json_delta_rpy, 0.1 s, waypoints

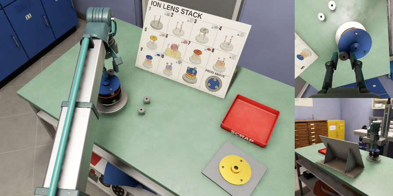R 760 393 144, 0 0 -100, -93 37 0, 34. Camera 273 -124 845, 50 36 -78, 55 -83 -3

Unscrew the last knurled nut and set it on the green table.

{"arm": {"position": {"x": 0.0, "y": 0.0, "z": -0.4}, "rotation": {"roll": 0.0, "pitch": 0.0, "yaw": -27.2}}}
